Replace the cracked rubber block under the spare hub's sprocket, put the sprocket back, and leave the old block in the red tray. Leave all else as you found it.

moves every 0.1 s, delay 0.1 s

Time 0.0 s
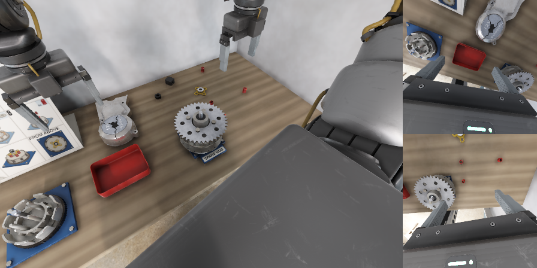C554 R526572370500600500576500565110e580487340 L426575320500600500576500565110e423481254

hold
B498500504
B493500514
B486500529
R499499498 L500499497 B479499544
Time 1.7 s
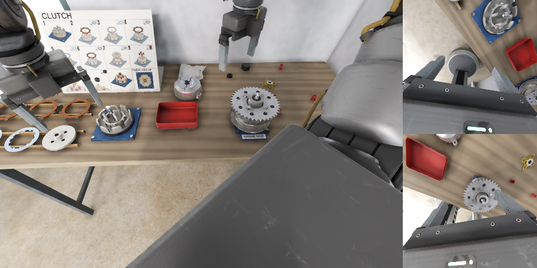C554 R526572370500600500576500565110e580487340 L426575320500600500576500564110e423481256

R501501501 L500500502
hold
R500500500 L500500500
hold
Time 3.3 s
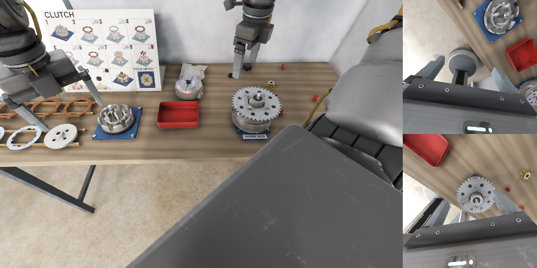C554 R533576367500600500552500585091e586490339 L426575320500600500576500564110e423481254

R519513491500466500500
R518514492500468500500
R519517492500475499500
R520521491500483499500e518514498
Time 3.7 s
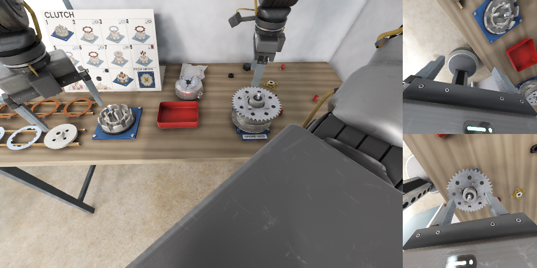C554 R541582364499600500510500600070e594495337 L426575320500600500576500564110e423481254

R516521493500491500500e512508497
R510517495e507505498
R504510498
hold
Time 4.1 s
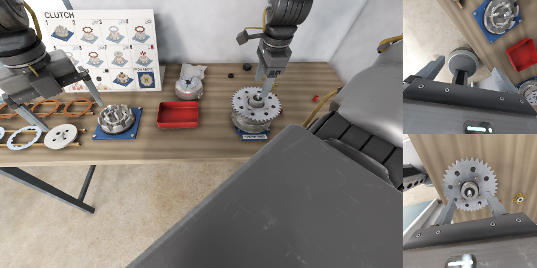C554 R546590361499600500498500600070e599499336 L426575320500600500576500565110e423481254

hold
hold
hold
R500509499
R500518499
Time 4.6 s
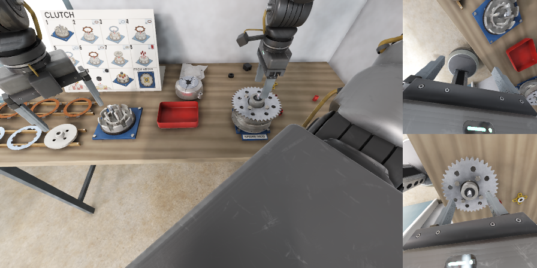C554 R546590361499600500499500600070e600499337 L426575320500600500576500564110e423481254

R500527500
R500529500500499500500
R500524500
R500515499
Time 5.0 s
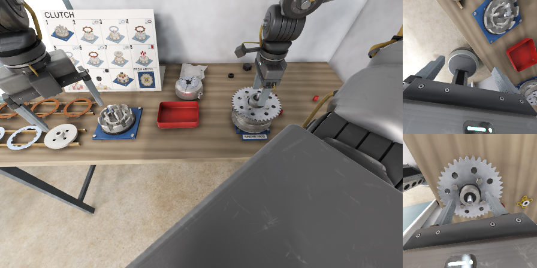C554 R546601361500600500498500600070e599506342 L426575320500600500576500564110e423481254

R500507499
hold
hold
R500500500500500500460
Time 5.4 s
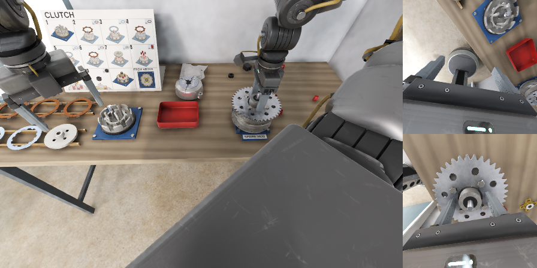C554 R546603361500600500498500600070e599507343 L426575320500600500576500564110e423481255

R500500500500500500460
R500500500500500500460
R500500500500500500460
R500500499500500500490
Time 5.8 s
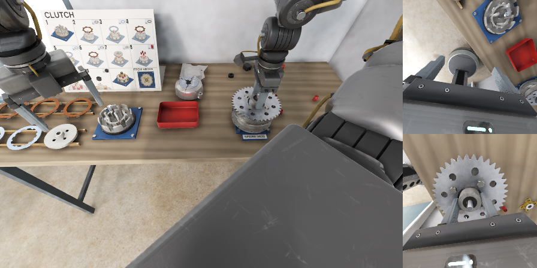C554 R547604361500600500498500600048e599507343 L426575320500600500576500564110e423481254

R500500499500500500490
R500500499500500500490
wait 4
R499494500
R500488500
R499475500
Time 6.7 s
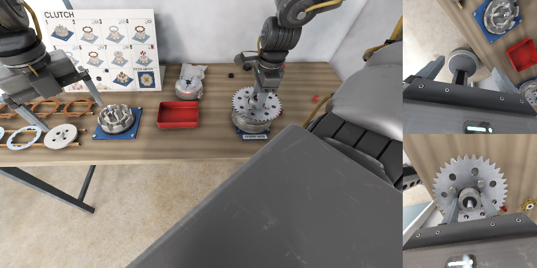C554 R546603361500600500498500600048e599507342 L426575319500600500576500564110e423481254

R499463499
R499450499
R499449501
R495458510
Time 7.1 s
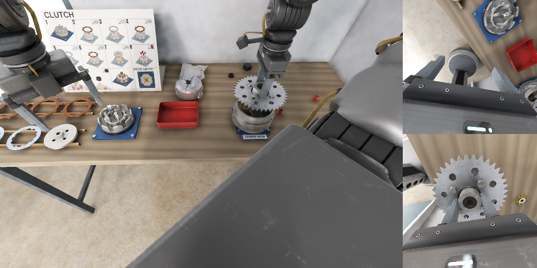C554 R547589361500600499498501600048e600500337 L426575320500600500576500565110e423481254

R490470522
R483482537
R478490547
R476495551
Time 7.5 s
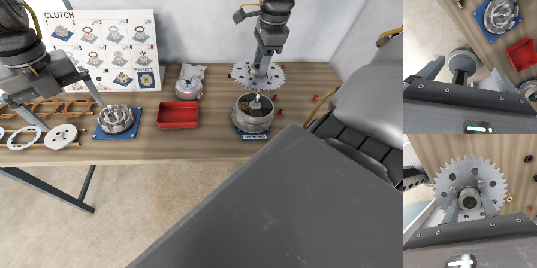C554 R542579371500600499498501600048e593492335 L426575320500600500576500564110e423481254

R476498552
R477503551
R479511549
R481523543
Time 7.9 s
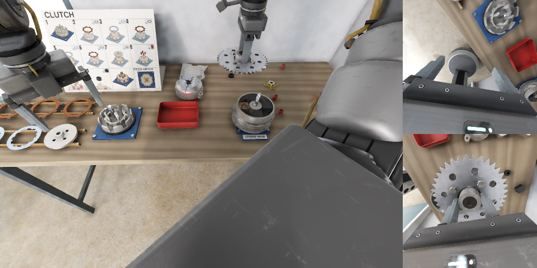C554 R532582394500600499498501600048e571492348 L426575320500600500576500564110e423481254

R484535535
R490545522
R495550510
R500552502
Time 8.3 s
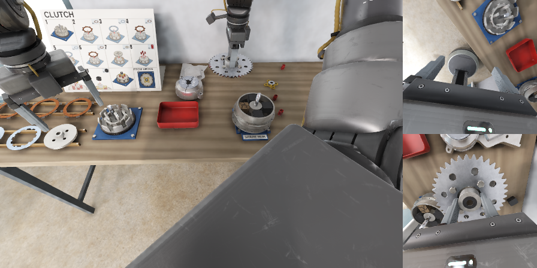C554 R528600404500600499498500600048e563503357 L426575319500600500576500564110e424481254

R501550499
R500540498
R500528498
R500515498
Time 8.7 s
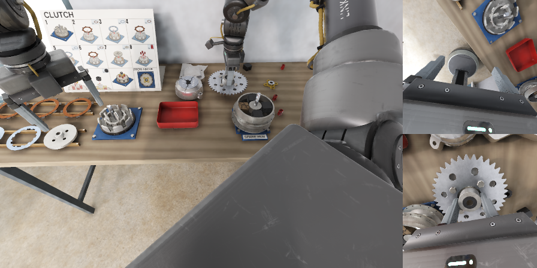C554 R527617405500600500498500600048e561511362 L426575319500600500576500564110e423481254

R500507498
R499501498
R500501498500501500522
hold
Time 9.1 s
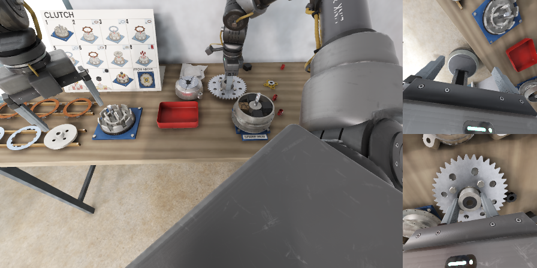C554 R527621405499600500498500600048e561515364 L426575320500600500576500565110e423481254

R500501499
hold
hold
hold
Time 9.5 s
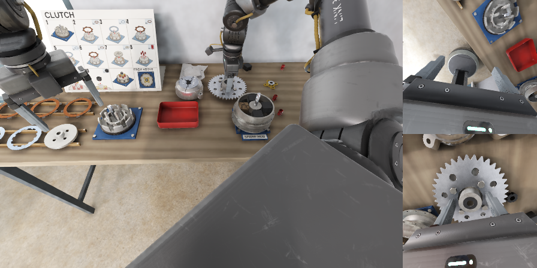C554 R527621405499600500498500600070e561515364 L426575320500600500576500564110e423481254

hold
hold
hold
R500499499
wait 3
R500489500
R500476499
R501460495
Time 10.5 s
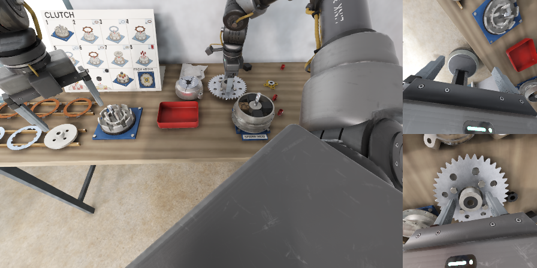C554 R528618405499600500498500600070e562512362 L426575320500600500576500564110e423481254

R503451489500500499471
R505450478
R507455467
R509465457
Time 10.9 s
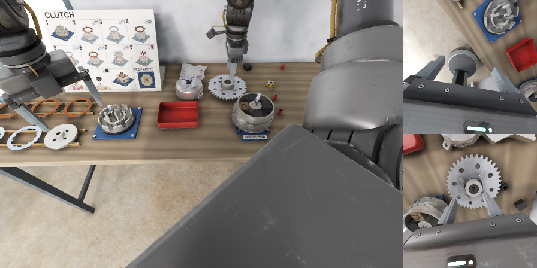C554 R529600399500600500498500600044e569501355 L426575320500600500576500565110e424481255

R512475450
R513484445
R513488443500499500500
R512492445
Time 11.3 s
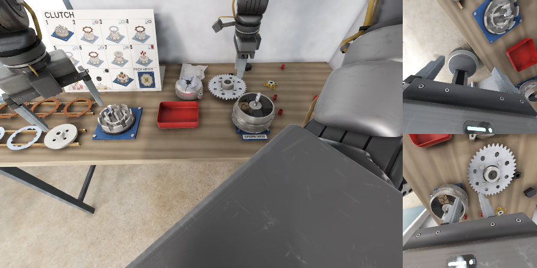C554 R533590379500600500498500600041e583496345 L426575320500600500576500564110e423481254

R511497449
R508511463
R504524479
R501530492
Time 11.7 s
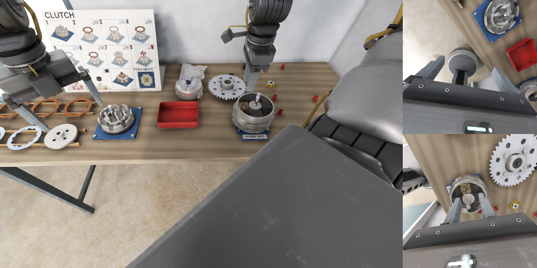C554 R537591362500600501498499600041e591498343 L426575320500600500576500564110e423481255

R500525498
R500515500
hold
hold
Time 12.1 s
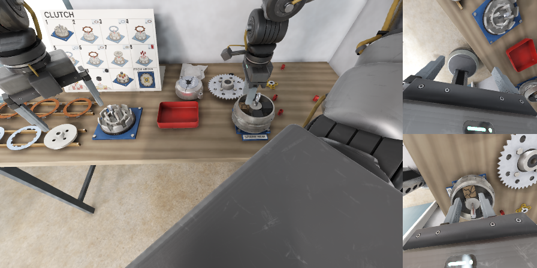C554 R537600361500600500498500600041e590501345 L426575319500600500576500564110e423481254

hold
hold
hold
hold
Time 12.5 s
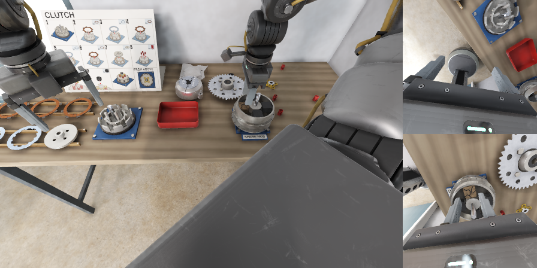C554 R537600361500600500498500600041e590501345 L426575320500600500576500565110e423481254

hold
hold
R499508500
R500516501
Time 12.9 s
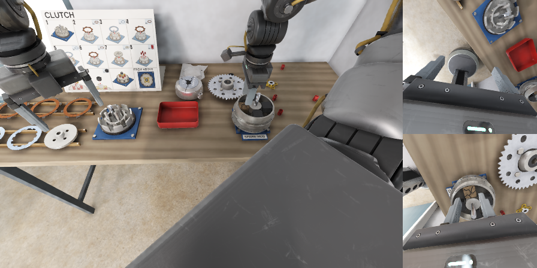C554 R537601361500600500498500600041e590502346 L426575320500600500576500564110e423481255

R500522500
R500522500
R500519499
R500513500
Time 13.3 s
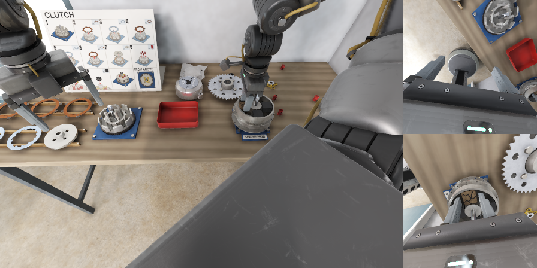C554 R537609361500600500498500600041e588506350 L426575320500600500576500564110e423481254

R500507500
hold
hold
R500499500500500500460
R500500500
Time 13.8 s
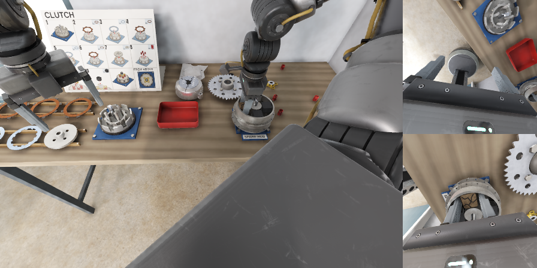C554 R537611361500600500498500600041e588507351 L426575320500600500576500564110e423481254

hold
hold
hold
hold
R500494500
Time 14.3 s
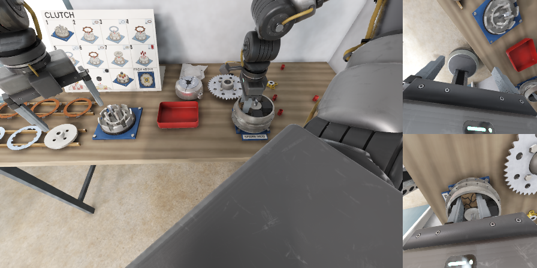C554 R537611361500600500498500600029e588507351 L426575320500600500576500564110e423481255

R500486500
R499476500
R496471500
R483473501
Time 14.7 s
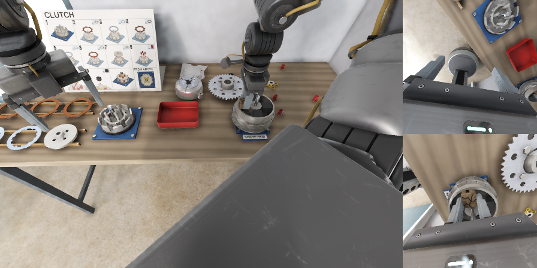C554 R537605361500600500498500600030e589504348 L426575320500600500576500564110e423481254

R468480503
R454491505
R446501507
R442507506e444501519
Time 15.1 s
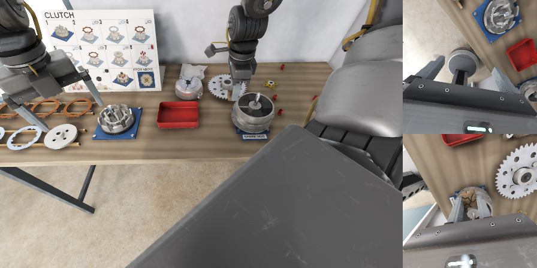C554 R524598363501600500498500600029e578496348 L426575320500600500576500565110e423481255

R442509506e451514522
R443510506e453519521
R445514506e450517517
R449521506e453522516
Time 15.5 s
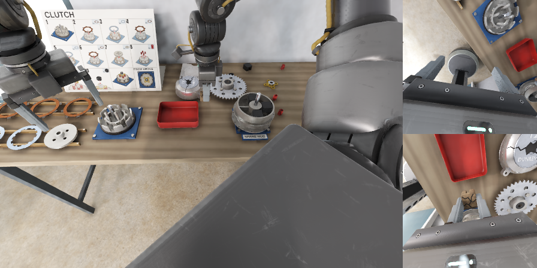C554 R501602365501600500498500600029e556499356 L426575320500600500576500564110e423481254

R455527505e457526514
R472527504
R487523502
R497513501
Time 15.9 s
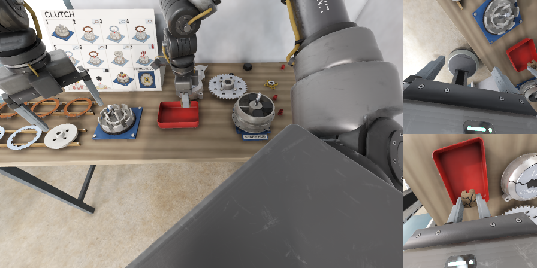C554 R486612367501600500498500600029e539508362 L426575320500600500576500564110e424481254

hold
hold
hold
R500500500
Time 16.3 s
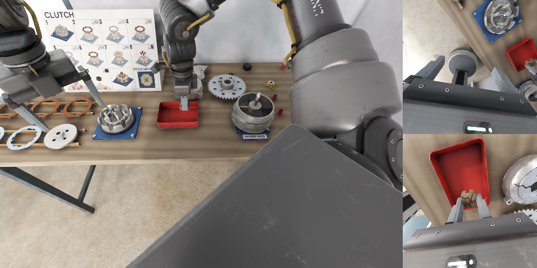C554 R485614367500600500498500600029e537510363 L426575320500600500576500564110e423481254

R500505500
R501513500
R501520500
R500524500
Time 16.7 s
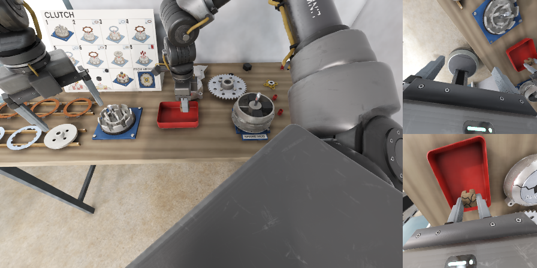C554 R485618367500600500498500600029e536513364 L426575320500600500576500564110e423481255

R500521499
R500515499
R500508499
R500503500
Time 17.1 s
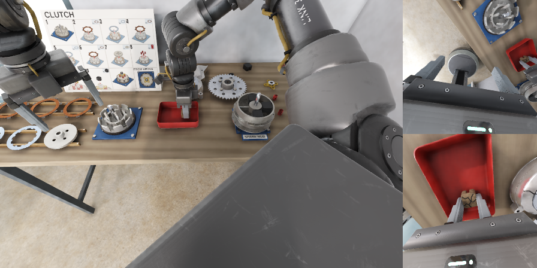C554 R485625367500600500498500600029e534517365 L426575320500600500576500564110e423481254

R500501500500500500523
hold
hold
hold
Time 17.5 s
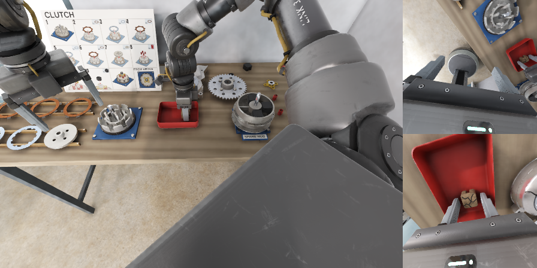C554 R485625367500600500498500600052e534517365 L426575320500600500576500565110e423481254

hold
hold
R500488500
R500476500
R503462503
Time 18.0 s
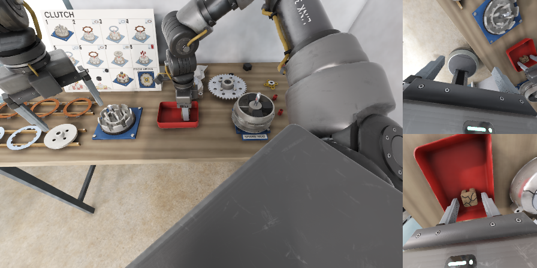C554 R485623367500600500498500600052e534516365 L426575320500600500576500564110e424481254

R509458507500501501500
R520463518500507503500
R530475527500513505500
R538489535500518507500e556508501
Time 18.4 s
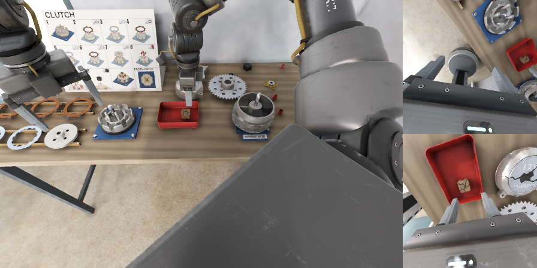C554 R492607373496600501506500600052e548507362 L426575320500600500576500565110e424481255

R542496540501519508500e559515501
R545499542501520508500e557518498
R545499542502519507500e551517495
R544499541503519507500e547518493
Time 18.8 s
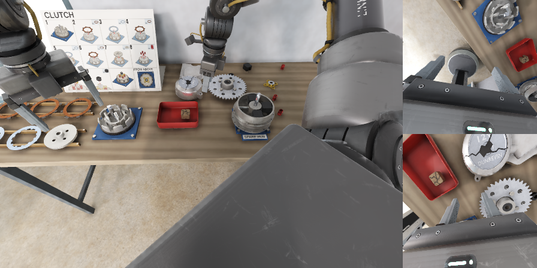C554 R507606387487599503529501596052e565511361 L426575320500600500576500564110e423481254

R543499541504518506500e543518492
R544500541504518506500
R545500542504518506500
R546499543505519506500
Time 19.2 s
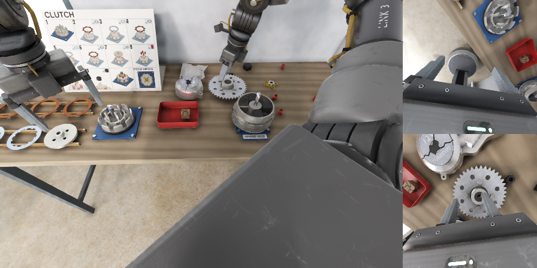C554 R525605404480597512552501585052e583519358 L426575320500600500576500564110e423481254

R546499543505519506500
R544499542506519505500
R544499543506520505500
R540501541508522505500
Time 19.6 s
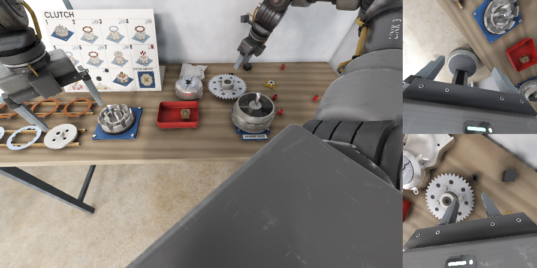C554 R543605421476594524572501569052e594525355 L426575320500600500576500564110e423481254

R537505540509523506500
R531513539506516504500
R526521538503508501500
R513524529
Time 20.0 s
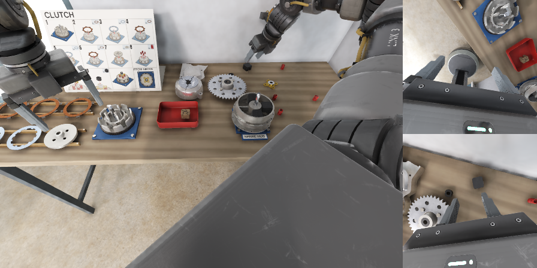C554 R557609436478590537587501549052e597531354 L426575320500600500576500564110e423481255

R502522518
R496513507
hold
hold
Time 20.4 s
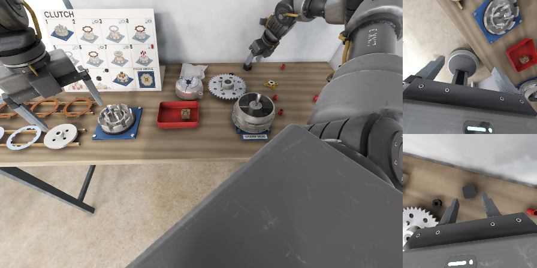C554 R559616443479590538588500548052e591533358 L426575320500600500576500564110e424481254

R499499500
hold
hold
R498507503
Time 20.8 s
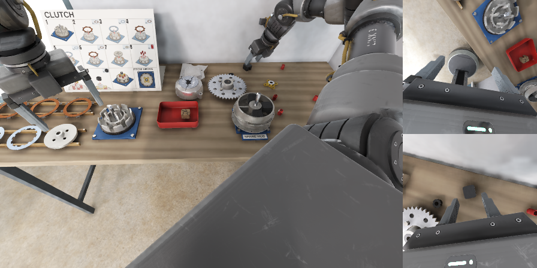C554 R559616443479590538588500548052e591533359 L426575320500600500576500564110e424481254

R496513506
R495519509
R494521511e481506510
R495518509500501500500e482504509
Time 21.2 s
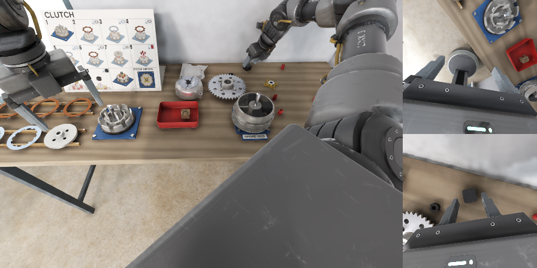C554 R558622446479590538588500548052e587535361 L426575320500600500576500564110e423481254

R497511506e487502506
hold
hold
hold
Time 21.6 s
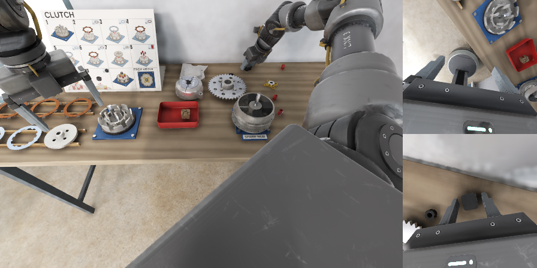C554 R556626448479590538588500547052e582536364 L426575320500600500576500564110e423481255

R500500500500500500460
R500501500500500500460
R500501500500500500460
R500500500500500500463
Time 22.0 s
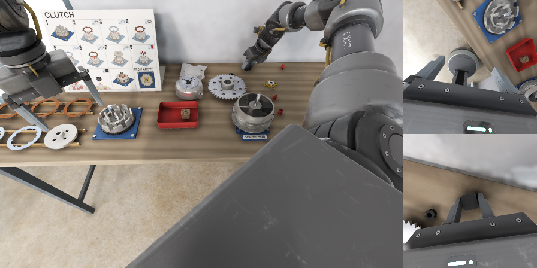C554 R556626448479590538588500547031e582537364 L426575320500600500576500564110e423481254

hold
hold
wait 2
R502491495
R504482488500499500500
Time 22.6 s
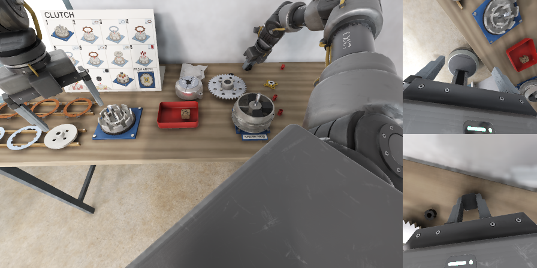C554 R556626448479590538588500547029e581537364 L426575320500600500576500564110e423481254

R506477477500494500500
R506480468500488500500
R504487463500477500500
R502493462500468500500
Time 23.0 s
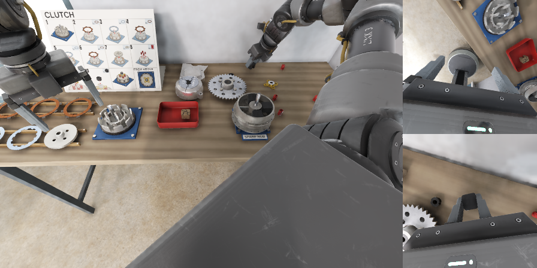C554 R558619440477590537584500554029e592532358 L426575320500600500576500565110e424481255

R502498459499463500500
R502500455499462500500
R502500453499462500500
R502501454499462501500
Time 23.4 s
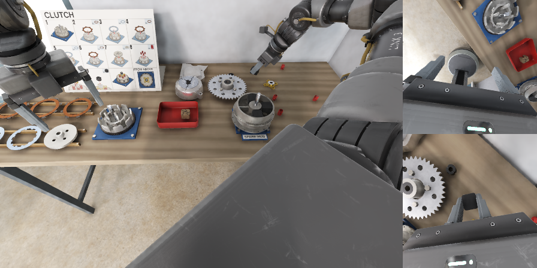C554 R559617424463590523551500586029e603533350 L426575320500600500576500564110e423481254

R503503460499464500500
R503508466500469500500
R502514475500480500500
R502520481
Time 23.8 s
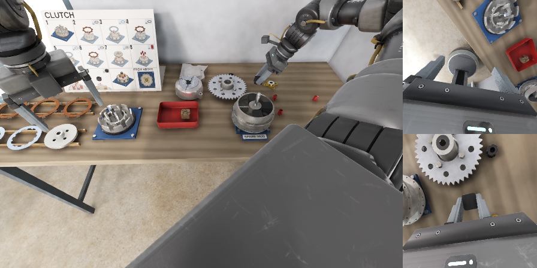C554 R560619407456590501501500600029e607533347 L426575320500600500576500565110e423481254

R502519489
R501513495
R500506500
R499502500500500500523
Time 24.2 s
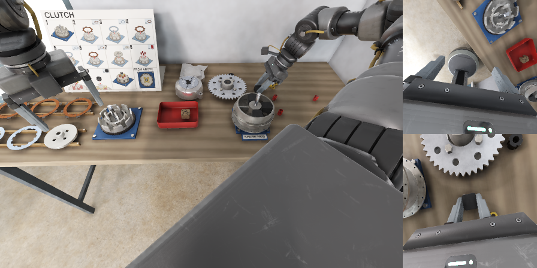C554 R561626403456590499498500600029e608536347 L426575320500600500576500564110e423481254

hold
hold
hold
R501499500500500499500
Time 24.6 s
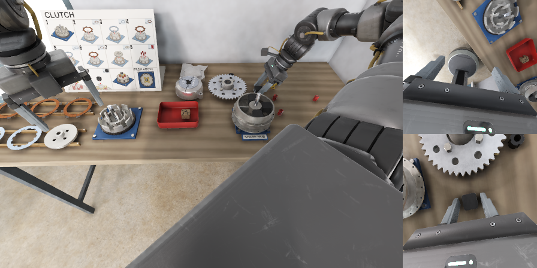C554 R561626403456590499498500600052e608536347 L426575320500600500576500564110e423481254

R501495500500500493500
R501490500500500486500
R501483500501500477500
R501479500501500472500
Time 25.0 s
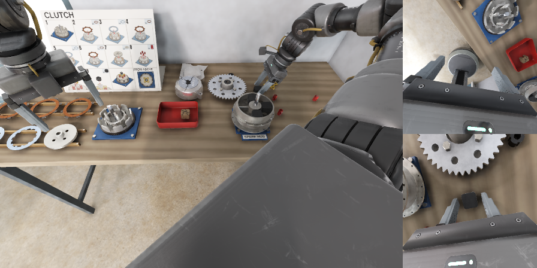C554 R561625403464593499498500600052e604531348 L426575320500600500576500564110e423481254

R501480500501500474500
R501485500500500481500
R501493500500500490500
R502497500
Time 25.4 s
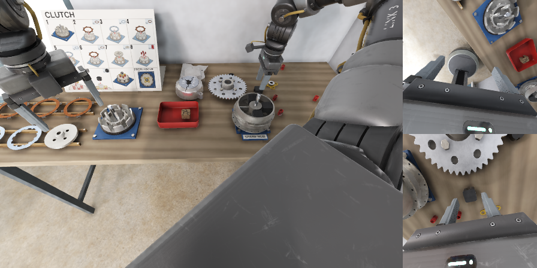C554 R562617403497600500498500600052e590516354 L426575320500600500576500565110e424481255

hold
hold
hold
hold
